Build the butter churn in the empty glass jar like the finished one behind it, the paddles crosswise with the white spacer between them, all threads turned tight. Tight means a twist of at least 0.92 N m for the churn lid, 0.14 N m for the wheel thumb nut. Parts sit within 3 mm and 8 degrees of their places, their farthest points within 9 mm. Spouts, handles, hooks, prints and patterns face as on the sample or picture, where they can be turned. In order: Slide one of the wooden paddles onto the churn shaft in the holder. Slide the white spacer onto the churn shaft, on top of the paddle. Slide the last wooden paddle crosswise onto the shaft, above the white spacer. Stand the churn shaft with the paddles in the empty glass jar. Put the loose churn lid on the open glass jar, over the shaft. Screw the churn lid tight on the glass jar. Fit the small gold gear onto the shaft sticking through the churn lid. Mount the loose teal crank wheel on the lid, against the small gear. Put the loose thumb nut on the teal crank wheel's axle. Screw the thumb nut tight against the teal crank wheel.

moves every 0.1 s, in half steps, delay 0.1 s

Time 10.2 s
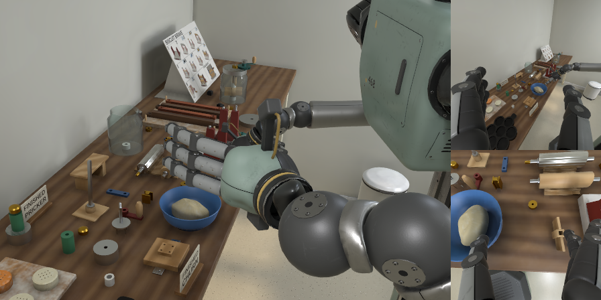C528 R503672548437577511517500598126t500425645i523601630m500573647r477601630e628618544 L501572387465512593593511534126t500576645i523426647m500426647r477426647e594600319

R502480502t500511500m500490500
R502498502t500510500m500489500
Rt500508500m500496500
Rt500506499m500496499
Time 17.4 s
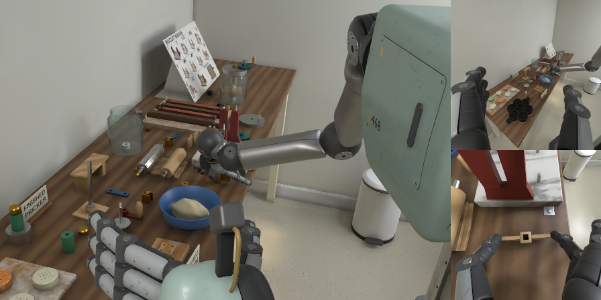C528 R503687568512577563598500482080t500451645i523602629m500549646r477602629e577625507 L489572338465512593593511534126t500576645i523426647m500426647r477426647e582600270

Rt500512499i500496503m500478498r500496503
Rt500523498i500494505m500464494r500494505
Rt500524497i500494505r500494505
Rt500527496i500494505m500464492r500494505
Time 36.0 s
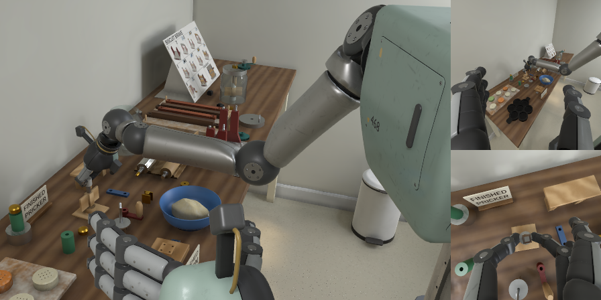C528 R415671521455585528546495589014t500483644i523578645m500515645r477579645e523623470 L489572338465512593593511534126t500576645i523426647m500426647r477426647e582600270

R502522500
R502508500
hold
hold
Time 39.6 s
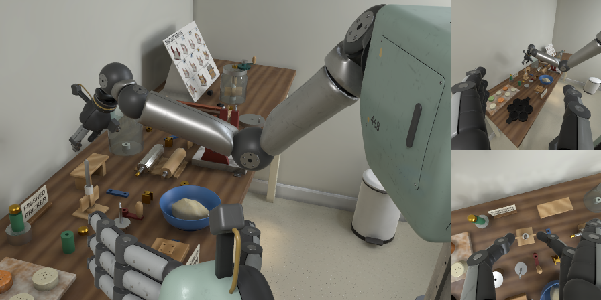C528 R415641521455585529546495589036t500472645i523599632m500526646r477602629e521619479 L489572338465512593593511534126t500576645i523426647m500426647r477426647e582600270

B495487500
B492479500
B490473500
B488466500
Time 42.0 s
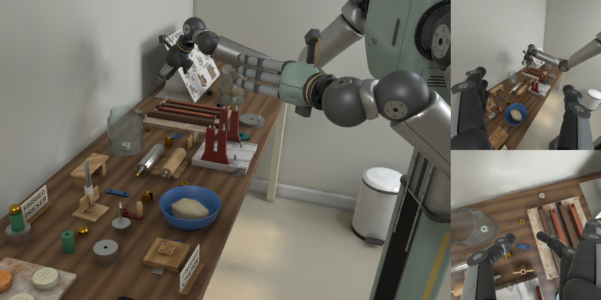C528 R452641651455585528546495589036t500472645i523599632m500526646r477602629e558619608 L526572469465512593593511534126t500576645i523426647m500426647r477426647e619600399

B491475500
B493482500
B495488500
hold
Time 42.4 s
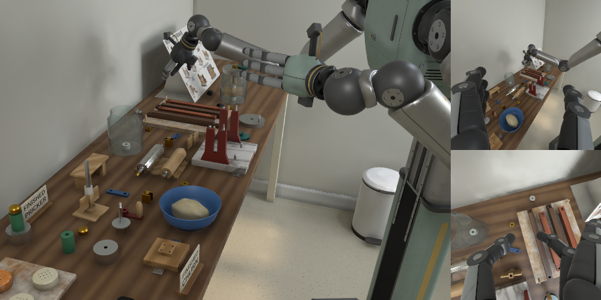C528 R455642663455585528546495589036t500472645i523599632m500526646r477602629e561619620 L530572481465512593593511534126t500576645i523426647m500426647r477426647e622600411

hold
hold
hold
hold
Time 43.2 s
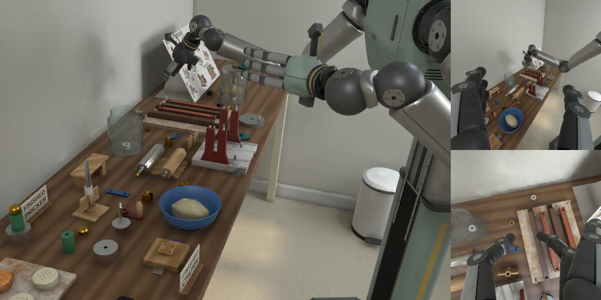C528 R457643662454585525538494592036t500472645i523599632m500526646r477602629e562620620 L530572481465512593593511534126t500576645i523426647m500426647r477426647e623600412

R528536477501444492500
R530540475501442490500
R531542473501442492500
R531542471499444492500
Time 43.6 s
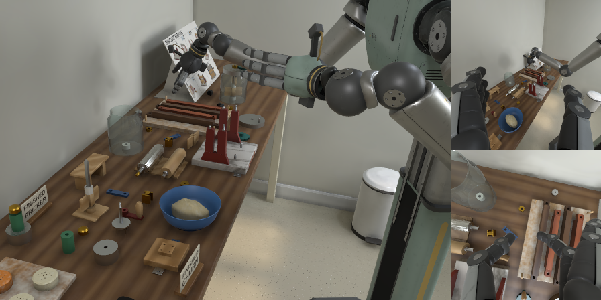C528 R463652656453588505496492600036t500472645i523599632m500526646r477602629e565624610 L530572481465512593593511534126t500576645i523426647m500426647r477426647e623600412

R529540469499444492500
R529540465501442492500
R532540463501442492500
R532540461501442490500
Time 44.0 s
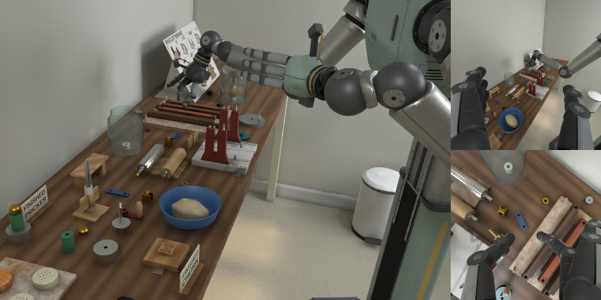C528 R469662648461591486453493588036t500472645i523599632m500526646r477602629e564624603 L530572481465512593593511534126t500576645i523426647m500426647r477426647e623600412

R530542463501442490500
R530542463501442492500
R530540463499444492500
R525534468499454492500
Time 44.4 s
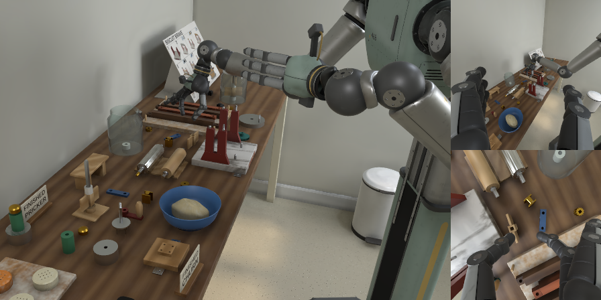C528 R476671638476593473419497559036t500472645i523599632m500526646r477602629e563623602 L530572481465512593593511534126t500576645i523426647m500426647r477426647e623600412

R520526478501464494500
R513512487500480496500
R506502497
hold
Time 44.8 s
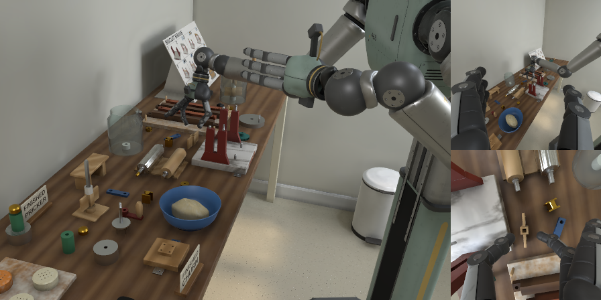C528 R479676634486594469408500540036t500472645i523599632m500526646r477602629e563622603 L530572481465512593593511534126t500576645i523426647m500426647r477426647e623600412

hold
R502522496
R503546492500504500500
R503552492
R502540498
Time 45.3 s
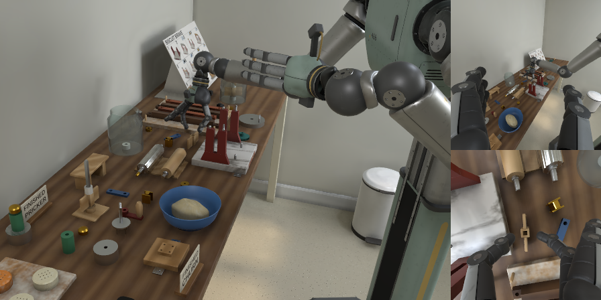C528 R479681632486594469409500541036t500472645i523599632m500526646r477602629e564623603 L530572481465512593593511534126t500576645i523426647m500426647r477426647e623600412

R502524500
hold
hold
hold
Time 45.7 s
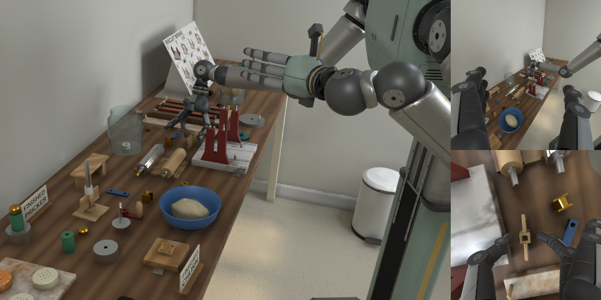C528 R479687632486594469409500541036t500472645i523599632m500526646r477602629e565624605 L530572481465512593593511534126t500576645i523426647m500426647r477426647e623600412

Rt500501500m500499500
Rt500505500m500495500
Rt500508500m500492500
Rt500511500m500489500
Rt500511500m500488500
Rt500502500m500497499
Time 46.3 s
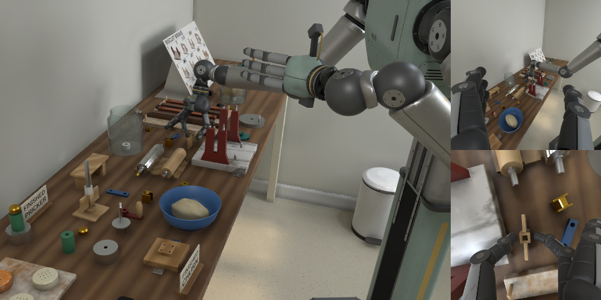C528 R479687632486594469409500541024t500478645i523599632m500520647r477602629e565624605 L530572481465512593593511534126t500576645i523426647m500426647r477426647e623600412

Rt500509497i500501499m500486495r500497503
Rt500516493i500499501m500476488r500494505
Rt500522490i500496504m500469483
Ri500494504m500471484r500494505
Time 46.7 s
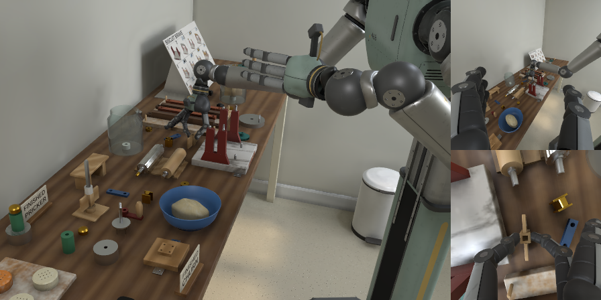C528 R479687632486594469409500541013t500483644i523598633m500513646r477601631e565624605 L530572481465512593593511534126t500576645i523426647m500426647r477426647e623600412

Ri500494505m500470484r500494505
Ri500493505r500493505
Ri500493504r500493505
hold
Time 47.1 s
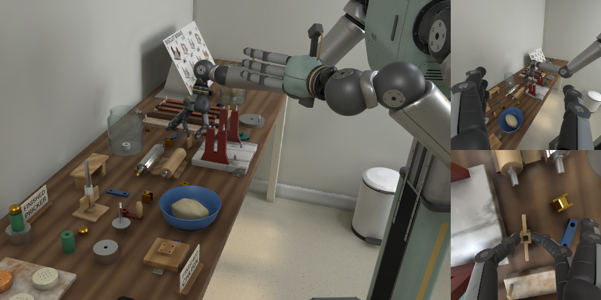C528 R479687632486594469409500541012t500484644i523592637m500513646r477595636e565624605 L530572481465512593593511534126t500576645i523426647m500426647r477426647e623600412

Ri500496502r500495503
Ri500494503
R502492500
R502454500i500494503r500497502
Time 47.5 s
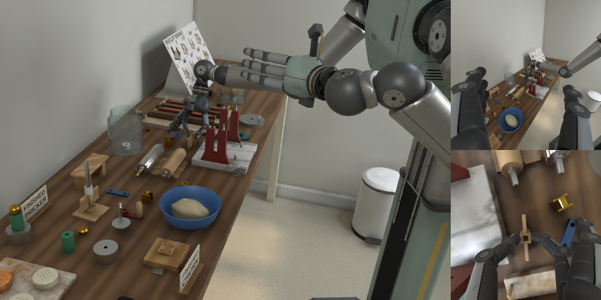C528 R479687632486594469409500541012t500484644i523584642m500513646r477586641e565624605 L530572481465512593593511534126t500576645i523426647m500426647r477426647e623600412

R502414500
R502396500i500497501r500497501
R504406500r500499500
R502440500
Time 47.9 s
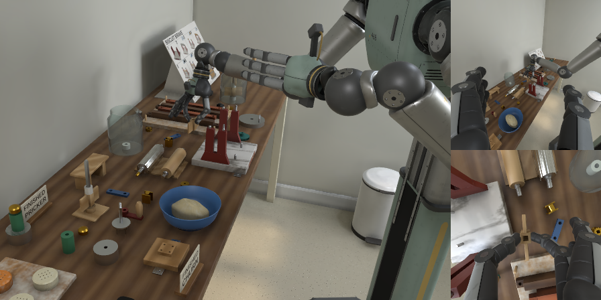C528 R480669632486594469409500542012t500484644i523579645m500513646r477583643e563623601 L530572481465512593593511534126t500576645i523426647m500426647r477426647e623600412

Rr500497501
hold
R502500504
Rr500496502
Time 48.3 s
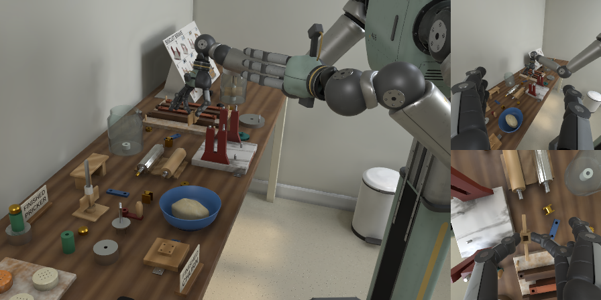C528 R480665632486594469409500541012t500484644i523578645m500513646r477581644e561621599 L530572481465512593593511534126t500576645i523426647m500426647r477426647e623600412

hold
B501502500
B503509500
B507518500
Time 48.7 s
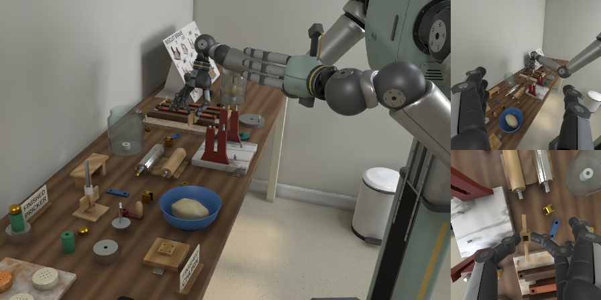C528 R480665631486594469409500541012t500484644i523578645m500513646r477578645e561621599 L530572480465512593593511534126t500576645i523426647m500426647r477426647e623600412

B510527500
B513536500
B516544500
B519551500
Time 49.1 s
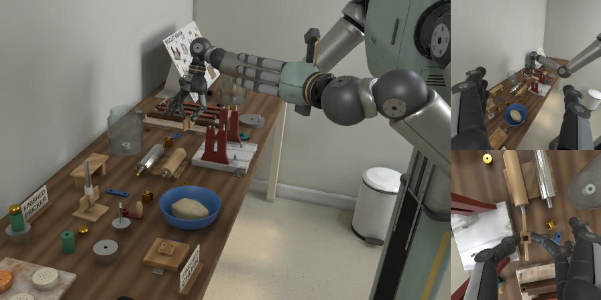C528 R475665618486594469409500541012t500484644i523578645m500513646r477577645e558621588 L526572467465512593593511534126t500576645i523426647m500426647r477426647e619600401

B520555500
R502498500 B521559501
B522562501
B523562500
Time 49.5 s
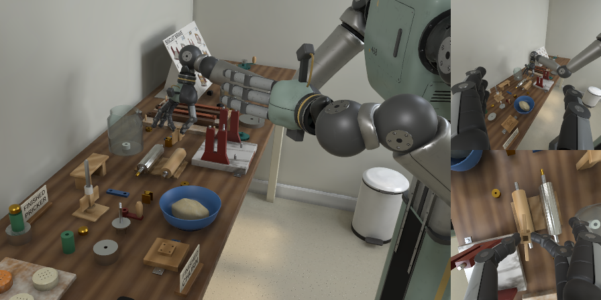C528 R468665592486594469409500541012t500484644i523578645m500513646r477577645e551621563 L519572441464512593593511534126t500576645i523426647m500426647r477426647e612600376

R502498500500500502500 B524563500
B522560500
B521558500
B520554500
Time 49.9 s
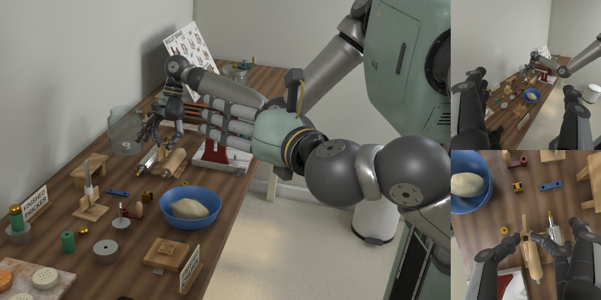C528 R461665567486594469409500541012t500484644i523578645m500513646r477577645e543621535 L511572415464512593593511534126t500576645i523426647m500426647r477426647e605600348

B518547500
B515541500
B512533500
B509525500
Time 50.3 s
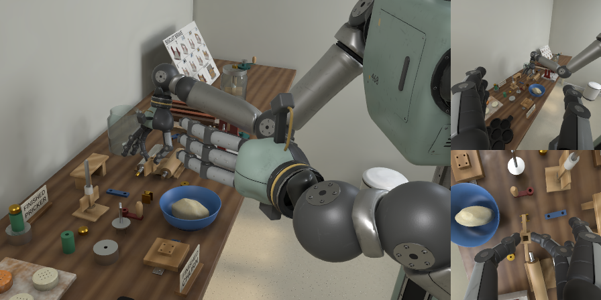C528 R454665542486594469409500541012t500484644i523578645m500513646r477577645e537621513 L505572391465512593593511534126t500576645i523426647m500426647r477426647e598600325

B505515500
B502507500
hold
hold
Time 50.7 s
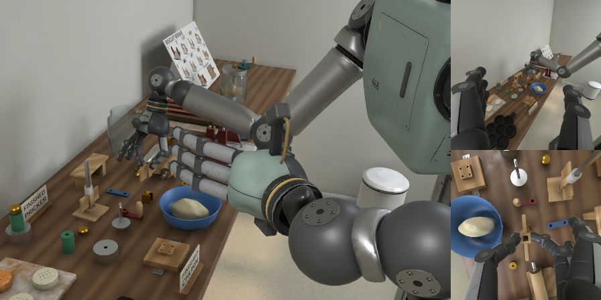C528 R453665537486594469409500541012t500484644i523578645m500513646r477577645e534621505 L503572385465512593593511534126t500576645i523426647m500426647r477426647e596600318

hold
hold
hold
hold
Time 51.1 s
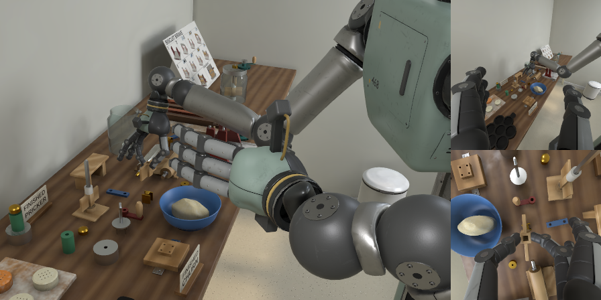C528 R453665537486594469409500541012t500484644i523578645m500513646r477577645e535621505 L503572386465512593593511534126t500576645i523426647m500426647r477426647e596600318

hold
hold
hold
R496482500500516500500
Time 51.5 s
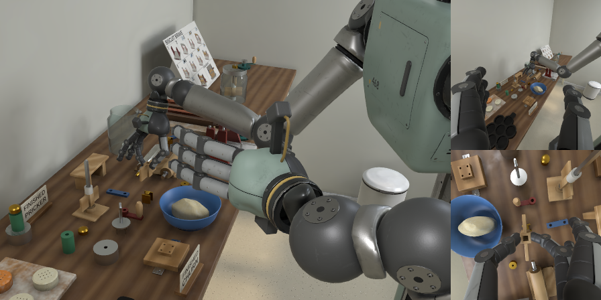C528 R453665537486594469409500541012t500484644i523578645m500513646r477577645e535621505 L503572386465512593593511534126t500576645i523426647m500426647r477426647e596600318

R490466495500534500500
R487454493500546500500
R485450491500552500500
R483450490500554500500
